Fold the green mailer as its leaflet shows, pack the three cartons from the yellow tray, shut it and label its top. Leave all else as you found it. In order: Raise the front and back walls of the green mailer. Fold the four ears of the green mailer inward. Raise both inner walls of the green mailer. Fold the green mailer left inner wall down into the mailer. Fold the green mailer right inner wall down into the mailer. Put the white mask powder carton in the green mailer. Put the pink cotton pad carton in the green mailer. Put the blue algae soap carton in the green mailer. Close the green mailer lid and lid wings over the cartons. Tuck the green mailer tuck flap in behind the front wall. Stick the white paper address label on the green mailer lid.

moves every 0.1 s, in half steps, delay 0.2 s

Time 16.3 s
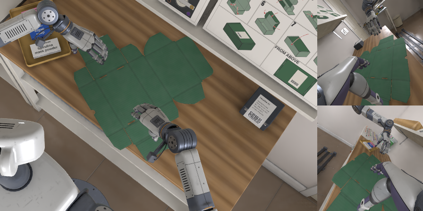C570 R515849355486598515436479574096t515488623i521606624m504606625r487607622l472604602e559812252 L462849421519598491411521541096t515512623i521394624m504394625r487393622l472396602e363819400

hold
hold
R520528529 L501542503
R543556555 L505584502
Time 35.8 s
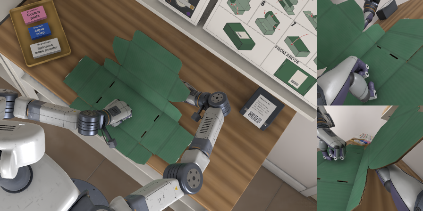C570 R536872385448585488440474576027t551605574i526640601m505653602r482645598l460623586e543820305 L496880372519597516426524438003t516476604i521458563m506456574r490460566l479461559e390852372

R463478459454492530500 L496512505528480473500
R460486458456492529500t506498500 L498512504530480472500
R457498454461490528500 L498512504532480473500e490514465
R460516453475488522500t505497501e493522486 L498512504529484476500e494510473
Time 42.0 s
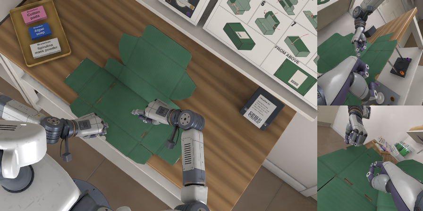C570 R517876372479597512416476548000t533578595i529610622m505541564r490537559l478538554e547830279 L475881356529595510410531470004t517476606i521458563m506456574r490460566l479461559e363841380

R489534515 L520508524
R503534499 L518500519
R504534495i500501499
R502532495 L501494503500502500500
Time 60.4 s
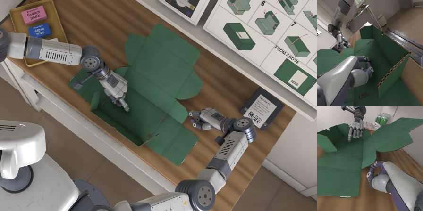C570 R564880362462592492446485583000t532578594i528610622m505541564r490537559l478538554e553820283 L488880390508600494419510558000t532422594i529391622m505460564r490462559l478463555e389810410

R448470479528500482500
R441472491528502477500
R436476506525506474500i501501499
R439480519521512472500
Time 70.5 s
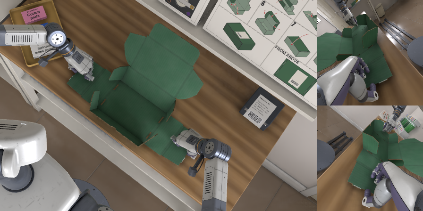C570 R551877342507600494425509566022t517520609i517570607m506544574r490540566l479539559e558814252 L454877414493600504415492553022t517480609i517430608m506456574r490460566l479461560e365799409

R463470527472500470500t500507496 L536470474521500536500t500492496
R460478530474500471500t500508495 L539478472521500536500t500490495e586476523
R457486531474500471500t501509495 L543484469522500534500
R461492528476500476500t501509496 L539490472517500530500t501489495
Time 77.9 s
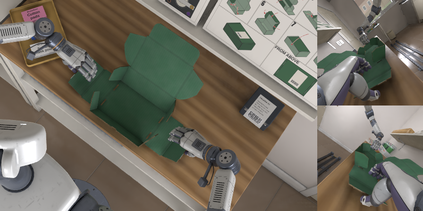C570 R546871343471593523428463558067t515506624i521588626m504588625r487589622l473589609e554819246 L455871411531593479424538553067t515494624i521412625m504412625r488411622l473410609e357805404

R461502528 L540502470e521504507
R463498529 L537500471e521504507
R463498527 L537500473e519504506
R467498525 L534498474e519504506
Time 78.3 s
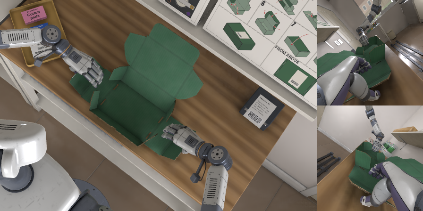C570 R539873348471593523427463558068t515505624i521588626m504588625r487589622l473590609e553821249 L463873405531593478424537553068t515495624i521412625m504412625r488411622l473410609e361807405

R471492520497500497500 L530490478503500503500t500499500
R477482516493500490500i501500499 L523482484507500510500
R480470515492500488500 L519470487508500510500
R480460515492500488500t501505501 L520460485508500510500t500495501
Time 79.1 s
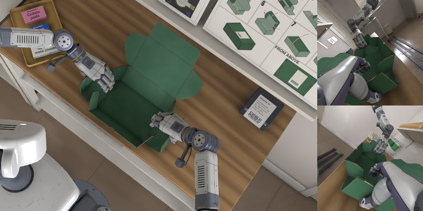C570 R529862356483598514424478561075t515499624i521588625m504588625r487589622l473590609e557817256 L473862398519597487420523555074t515501624i521412625m504412625r488411622l473410609e369799410

R454472534497500497500t501513501 L546472466t501487500e544478515
R451480535496500498500t501512500 L549480465503500503500t501488500e549484513
R454492534496500498500t501510500 L545492468503500503500t501490500e548490511
R460500530496500498500t502507500 L542498471501500503500
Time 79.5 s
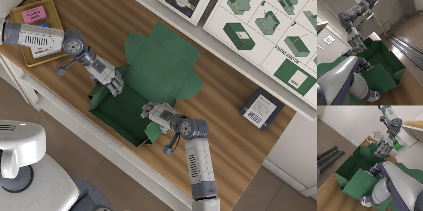C570 R521856362488599511423484562067t514507625i521588625m504588625r487589622l473590609e558816264 L482856391514599491419517556066t515493624i521412625m504412625r488411622l473410609e378794413

R467502525499500497500t502504500 L533502475501500503500
R474502519t502502500 L526502481t500498500
R484502510500500500500t502501500 L516502490
R497500503t502500500 L503500497t500499500
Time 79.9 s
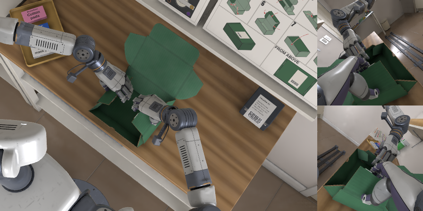C570 R514856367490599509423486562063t515510624i521588625m504588625r487589622l473590609e557817271 L489856386511599492419514556063t516490624i521412625m504412625r488411622l473410609e386794415

R510500492 L488498508t499499500
R530500478501500503500t501500500 L471500520499500497500t499500501m500498500
R547502464503500503500t501499501 L453504536497500497500t499501501
R560506455 L441506543
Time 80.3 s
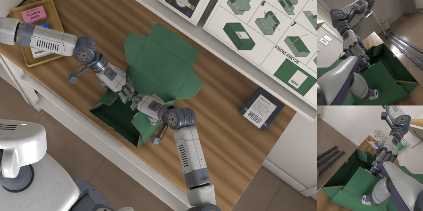C570 R516855366489599509423486562064t516509624i521588625m504588625r487589622l473590609e557817270 L487856388512599492419515556063t515491624i521412625m504412625r488411622l473410609e383794414

R560496455497500497500t500499500 L440496545501500503500t500501500e444486492
R555476461493500492500t500499500 L447476540507500510500t500501500
R538440473491500487500t499498499 L463440529510500516500t501502499
R522416486489500486500 L480416515510500516500
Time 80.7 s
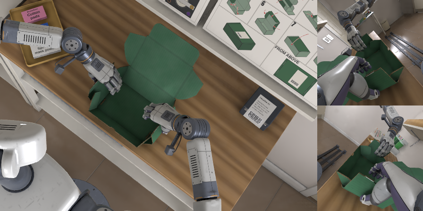C570 R527854357490599508422488562066t516507625i521588625m504588625r487589622l473590609e559813260 L475854396511599493418513556066t514493625i521412625m504412625r488411622l473410609e372792413

R507436494492500490500 L493434506507500510500
R503476499
hold
hold
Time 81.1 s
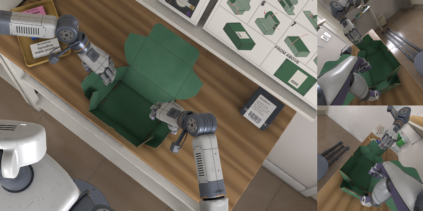C570 R530842355498600503422497563068t515505624i521588625m504588625r487589622l473590609e562807261 L472842398503600498418504557067t515494624i521412625m504412625r488411622l473410609e371785413

hold
L500500500
Lt500502500i501497500m500499500r500501500
Lt500507501i501491501m500494501r500516496l501508502
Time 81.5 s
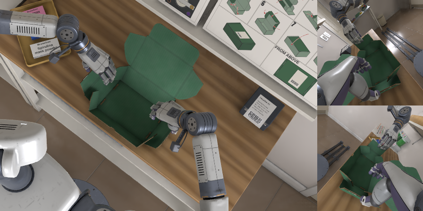C570 R530842355497600502422496562068t515505624i521588625m504588625r487589622l473590609e562807262 L472842399503600498418504557067t515494624i521412625m504412625r488411622l473410609e371785413

R500500500 Lt500513500i502486500m501488501r501540479l504532498
Lt500515499i502487499m502485500r502545456l507550478
Li502492498m502488499r502528453l505541455
Lr501508468l502516456
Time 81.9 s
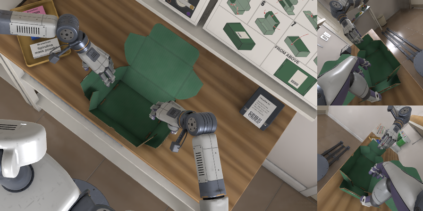C570 R530842355497600502422496562068t515505624i521588625m504588625r487589622l473590609e562807261 L472842399503600498418504557094t515507624i523397625m505400626r489452599l477445605e371785413

Ll500501477
Lr500499497l499497492
Lr500500499l500499497
Rt500498501i500502501m500501500r500499500
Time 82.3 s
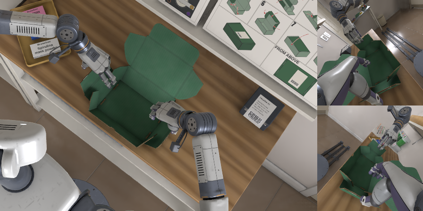C570 R530842355497600502422496562068t515505624i521588625m504588625r487589622l473590609e562807261 L472842399503600498418504557096t515512623i524394624m506394625r490459567l478461561e371785413

Rt500493501i501507501m501506500r500484496l501492502
Rt500487500i502514500m502512501r501460479l503470498
Rt500486498i502514498m502515500r503455455l507450477
Rt500490498m502512499r502472452l505460456
Rm501506499r502492469l503482458
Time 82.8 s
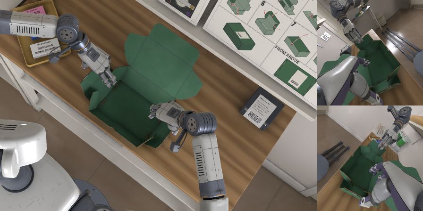C570 R530842355497600502422496562094t515493624i523603625m505600626r489548599l476556605e562807261 L472842399503600498418504557096t515512623i524394624m506394625r490460566l478461560e371785413

Rl500499475
Rr500501497l500501493
R498500499499500497500t500505501i501497500m500494500r500500498l500501496 L503500503502500501500t500490501i500505501m500506500
R490498498498500490500t500512501i501491500m500488500 L516498514509500504500t500484501i500512501m500512500
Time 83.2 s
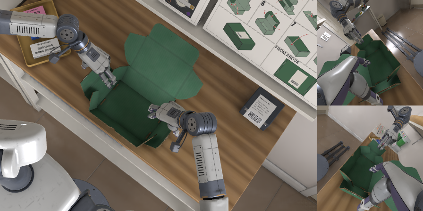C570 R530842355497600502422496562096t515488623i523602626m506606625r490540567l479538562e562807261 L472842399503600498418504557096t515512623i524394624m506394625r490460566l478461560e371785413

R480498495497502483500t500514501m500488500 L528496526516500507500t500485501i500513501m500512500
R477498492496504479500t500513500i500495498m500488500e506484505 L534496531520502509500t500488500i500511500m500512500e551478510
R477500492499504478500t500512500i500493499m500488500 L534500531523502508500t500486500i500511500m500512500
R478502490499504478500t500513500i500490500m500488500 L532500527524504506500t500486500i500511500m500512500
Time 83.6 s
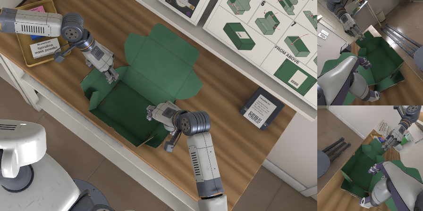C570 R527842354508600500423506564074t515503624i524592626m506592625r490540566l479539560e563805263 L476842403499600507418495557071t515495624i524409626m506407625r490460566l478461560e378783415

R476506489499506478500t500513500i500488500m500488500 L527502523522504505500t500488500i500511500m500512500
R479508488499508478500t500511500i500489500m500489500 L524502520520506505500t500497500i500511500m500512500
R481512489501510478500t500502500i500494500m500495500 L522504519521508503500t500498500i500505500m500505500
R482514487500512480500t500502500i500495500m500496500 L519506515521510503500t500502500
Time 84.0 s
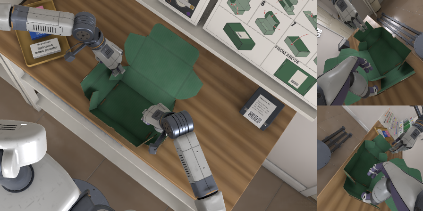C570 R524843351524597499428518567045t515518624i524578626m506577625r490540566l479539560e563804264 L482842409495597522420483558042t515481625i524423626m506423625r490460566l478461560e386780416

R482520487500510480500t500499500i500499500m500499500 L517512512521508503500t500491499i500504499m500504499r500500499l501500499
R487540494501506487500t500509499i499495499m500495499r500500499l500500499 L514536504513506501500t500498500i500503500m500503500
R492564503t500502500i500498500m500499500r499500500 L511564496t500490498i499507499m500506499r500500499l500500498e518520499
R492578507t501510498i500494499m500495499r500500499 L508580493t500502500i500499500m500500501r500500501l500500501
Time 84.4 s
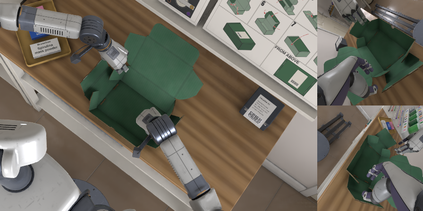C570 R521847349536593498435527571038t515520624i524574625m506573625r490540566l478539560e562806266 L486845412495593535424474559034t515476624i524428625m506428625r490460566l479461560e391780416

R494576508t500498500i501500500m500501500r500500501l501500500 L507574494i500499500m500499500r500500501l500500501
R496560505i500501500 L505560494
R497538503500500500500m500503501 L502538495i500499500
R497518501 L502518496
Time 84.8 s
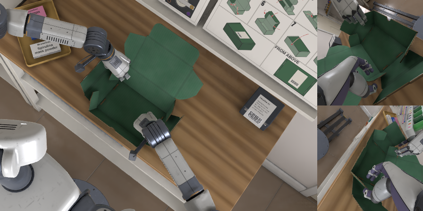C570 R520862351536593497436527572033t515523624i524571625m506571625r490540566l479539559e559813265 L487860411495594535424474560035t515478624i523428625m506428625r490460566l479461560e395786416

hold
hold
Lt500501500
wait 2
R500498500
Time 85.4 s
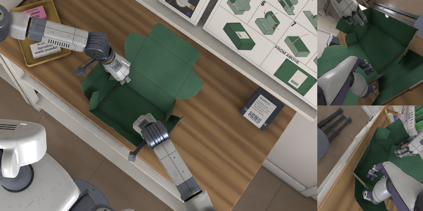C570 R519865351536593498435527572036t515521624i524572625m506573625r490540566l479539559e559814265 L487863410495594535424474560036t515479624i523427625m506428625r490460566l479461560e395787416

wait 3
Rt500504500i500496500m500495500 Lt500496500i500504500m500504500
hold
Rt500504500i500496500m500495500 Lt500496500i500504500m500504500
Rt500503500i500496500m500495500 Lt500497500i500504500m500504500
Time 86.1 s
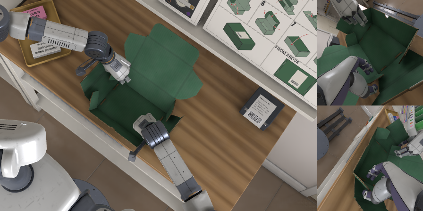C570 R519864351536593498436527572032t515523624i524570625m506570625r490540566l479539559e559814265 L487863410495594535424474560032t515477624i523429625m506430625r490460566l479461560e395787416

Rt500503500i500496500m500495500 Lt500497500i500504500m500504500
Rt500503500i500496500m500495500 Lt500497500i500504500m500504500
Rt500504500i500496500m500495500 Lt500497500i500504500m500504500
Ri500496500m500495500 Lt500496500i500504500m500504500
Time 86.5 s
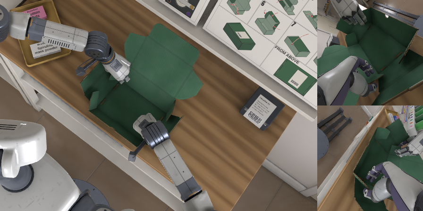C570 R519864351536593498436527572023t515527624i524565625m506564626r490540566l479539559e559814265 L487863410495594535424474560023t515473624i523434625m506435625r490460566l479461560e395787416

Rt500504500i500496500m500494500 Li500504500m500505500
Rt500504500i500496500m500494500 Lt500502500i500504500m500505500
Rt500504500i500495500m500494500 Li500504500m500505500
Rt500504500i500495500m500494499 Li500505500m500505500
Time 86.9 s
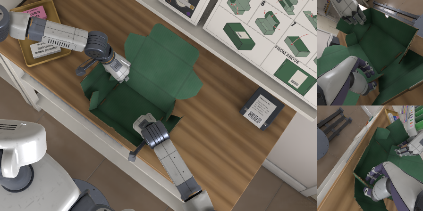C570 R519864351536593498436527572013t515531624i524560625m506557626r490540566l479539559e559814265 L487863410495594535424474560014t515469624i523439625m506440625r490460566l479461560e395787416

Rt500504500i500495500 Li500505500m500505500
Rt500504500i500495500m500498500 Li500505500m500505500
Rt500501500i500499500 Li500505500m500504500
Rt500506498i499498499m500497498r500500499 Lt500495499i500501499m500501499r500500499l500500499
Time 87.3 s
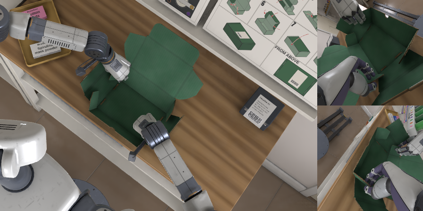C570 R519864351536593498435527572004t515534625i524554626m506552625r490540566l479539559e559814265 L487863410495594535424474560012t515473624i524445625m506447625r490460566l479461560e395787416

Rt501511496i499497498m499494497r500500497l500500498 Lt500489498i499503498m500503498r500500498l500500498
Rt501513495i499495497m499494496 Lt501485497i499504498m500505497r500500497l501500497
Rt501511496m499493496r500500497l501500497 Li499504499m499506497r500500497
Rt501511496i499495498m500492496r500500497 Lt501491498i499504499m499508496r500500497l501499497
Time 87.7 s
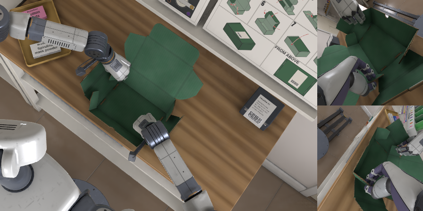C570 R519864351536593498435527572001t515536624i523553625m506551625r490540564l479539558e559814265 L487863410496594535424474560004t515468623i523449624m506448625r490460565l478461559e395787416

Rt501511497r500500497l501501497 Lr500500497
Rr500500497 Lr500500497l501500498
Lr500500497l500500498
Rr500501497l500500498 Lt501490497m499508496l500500498
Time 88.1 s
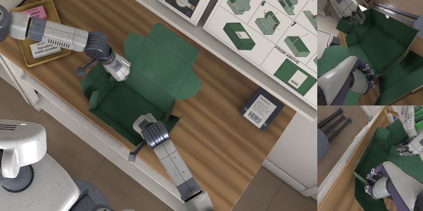C570 R519864351536593498435526572001t516536624i524553625m507551625r490540561l479540555e559814265 L488862410496594535424474560002t515466624i523451624m506448625r490460561l479460555e395787416

Li499504499r500499497l500500498
hold
R503502503498498504500r499501498l500501499 L496504498502498501500l500499498
R504506511497492507500 L493506490500494500500
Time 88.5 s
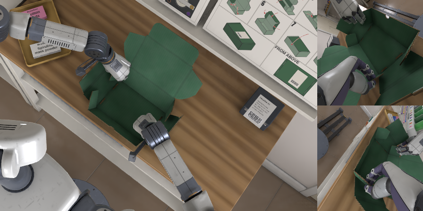C570 R519864351536593498435526572001t516536624i524553625m507552625r491540558l479540553e559814265 L487862410496594535424474560001t515466624i523451624m506449625r490460558l479460553e395787416

R505508518496488514500 L492510483497492497500m500508497r500499499
R504510520495486515500i499496499m498492496r500502499l500501499 L491512481497492497500
R504510520495488515500 L491514481497492497500
R505512518495488515500 L491518481496492498500m499505498r499498499l500499500
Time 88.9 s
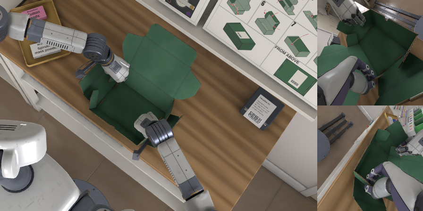C570 R520866353529596498429523567000t516536624i524552624m507550625r490541557l478541552e559813267 L487863408496594534422476557001t516467624i522452624m506451624r490459557l478459551e393788416

R503514517495488515500 L491518481496492498500
R503514517495486515500 L493520481496492498500
R503516517495490515500 L494520484497494497500
R507516514495494515500 L491522487495496496500e492508499
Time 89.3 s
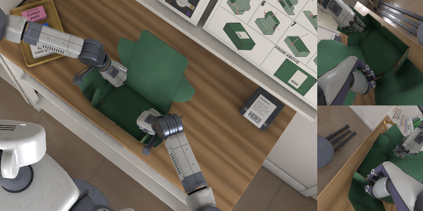C570 R520868357519598497421517560000t515536624i523551624m506550625r490543556l478542551e558814270 L485865403497595532418479554000t516467624i522453624m506452624r490457556l478458551e391790415

R508516510495498515500 L490522489
R508518510495500515500 L489524491497500497500
R509516509495502515500 L493520492497502497500
R508514506494502519500
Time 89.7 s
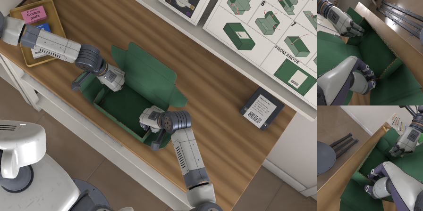C570 R521870359508600494418509556000t515537624i523551624m506550625r490543556l478542551e557816272 L483869400498595531417482552000t515467624i522453624m506452624r490457556l478458551e389792415

R507512503491502520500
R505512502491504520500
R505514502491504520500
R505516502490504522500
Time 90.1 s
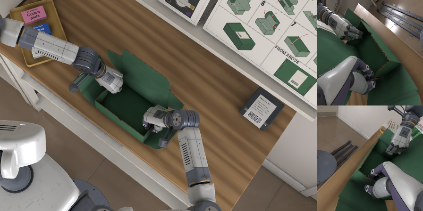C570 R522872360494599490418501557000t515537624i523551624m506549624r490543556l478542551e556818274 L483870400500595530417483553000t515466624i522453624m506452624r490457556l478458551e389792415

R504516500492502518500
R504514500
hold
hold
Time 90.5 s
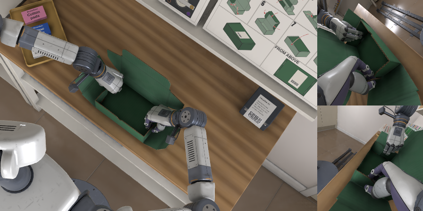C570 R522872360481597486419493558000t516536624i523551624m506549624r490543556l479542550e555820276 L483870399500595530417483553000t515466624i522453624m506451624r490457556l478458551e389792415

L499506502t501492498i500501499m500502499
L499504502t500497500m500501500
Rt500512496i500499500m500495498 L499502502t500501500i500499500m500499500
L499500502t500504500i500497500m500497500
L499498502500500500500t500505499i500495500m500496499
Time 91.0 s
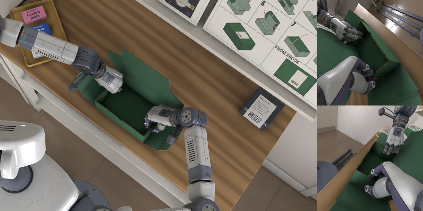C570 R522872360482597486419493558000t516537624i523551625m506549624r490543556l479542550e555820275 L482870400500595530417483553001t514467624i522452624m506450625r490457556l478458551e388792415

L501494503t501516500i501475502m500482500r500502504l501502503
L501476503t501511500i500482501m500478500r500501503l500501503
L501458503496500498500t500505501i501485501m500484501r500502507l501502505
L502444501486502498500r500500504
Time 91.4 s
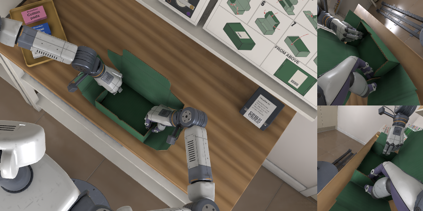C570 R522872360482597486419493558000t516537624i523551625m506550625r490543556l479542550e555820275 L482868400500595530417483553031t515479624i523433626m506434625r490458559l478460553e387791415

L500438500474502499500r500500504l500500502
L497432503466502498500i500499500r500500502l500500502
L489430504460504495500r500500502
L475440511460504486500r500500502l501501503
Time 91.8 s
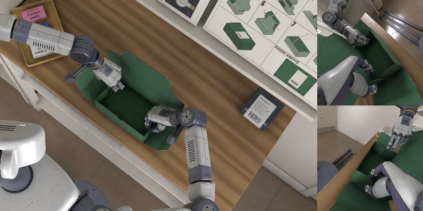C570 R522872360482597486419493558000t516537624i523551625m506550625r490543556l479542550e555820275 L481855399502599515417493556036t515479625i524428626m506427625r490459564l478460557e383787415

L459454519462502478500l501500501
L440468530466502469500r500501501l501500501
L428478538470500464500e399522465
L420496545473500463500
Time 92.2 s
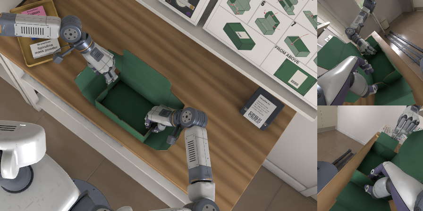C570 R522872360481597486419493558000t516537624i523551625m506550625r490543556l479542550e555820275 L474844401517598488420521556036t515479625i524428626m506427625r490459566l479461559e368791412

L419508553473500463500
L418520555471500463500
L422524555474500464500
L450520537484500477500
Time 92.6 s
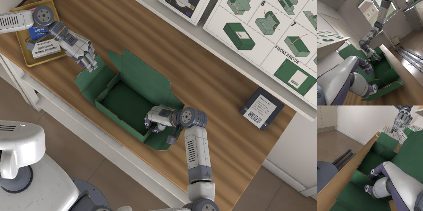C570 R522872360481597486419493558000t516537624i523551625m506550625r490543556l479542550e555820275 L457843410542586471430552549036t515479625i524428626m506427625r490460566l479461559e352796404

hold
R503514497 L504504502
hold
L502508501500500500500e500512496
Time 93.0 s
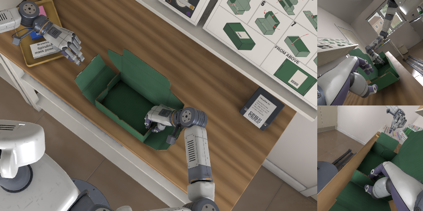C570 R522872360481597486419493558000t516537624i523551625m506550625r490543556l479542550e555820275 L451845415551579465436562545036t515479625i524428626m506427625r490460566l479461559e350799402

L500532504498500499500e506534492
L499560506496502498500e518552490
L499576506495502496500e523560488
L499578508495500496500e524564485
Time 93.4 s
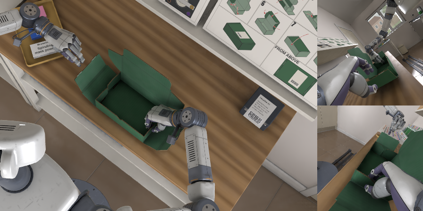C570 R522872360481597486419493558000t516537624i524552625m506550625r490543556l479542550e555820275 L451851415551578464437563545036t515479625i524428626m506427625r490460566l479461559e352805401

L499576508495500496500e528566482
Rt499511496m499494497 L503570503497500497500e531564481
L527546484499500497500e526552481
L552516462
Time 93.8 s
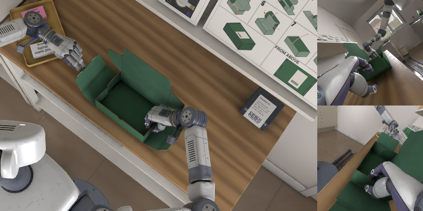C570 R522872360481597486419493558000t516537624i524552625m506550625r490543556l479542550e555820275 L450866416554575461439567543036t515479625i524428626m506427625r490460566l479461559e357818397

L558478458501500503500
L550454468502500505500
L541444472506500507500
L541444472507500510500
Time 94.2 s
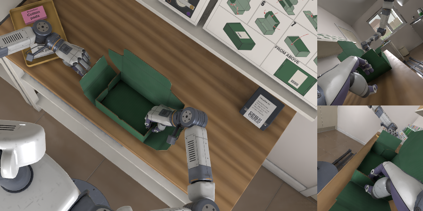C570 R522872360481597486419493558000t515537624i524552625m506550625r490543556l479542550e555820275 L460864409553576461438566543036t515479625i524428626m506427625r490460566l479461559e359821396

L543450469507500510500
L551456466507500510500e512476521
L554470463507500510500
L552486467506500507500
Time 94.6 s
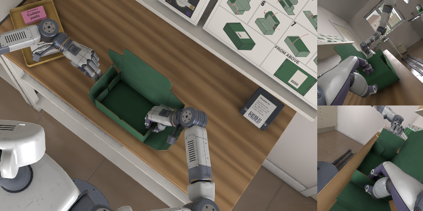C570 R522872360481597486419493558000t515537624i524552625m506550625r490543556l479542550e555820275 L469853402548581465434559547036t515479625i524428626m506427625r490460566l479461559e360817399

L546504470506500507500i500499500
L540518474505500509500
L528532482507500510500
L518542490508500512500i500498500
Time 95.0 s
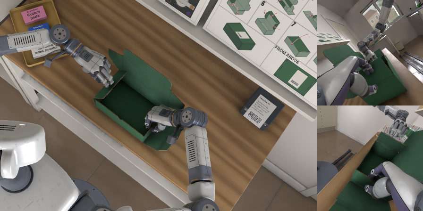C570 R522872360481597486419493558000t515537624i524552625m506550625r490543556l479542550e555820275 L478853395543585469431553549036t515479625i523428625m506427625r490460566l479461559e366817402

L511542496512500517500
L508536497514500522500
L509530495517500525500i500501500m500502500e523474521
L511530496520500529500
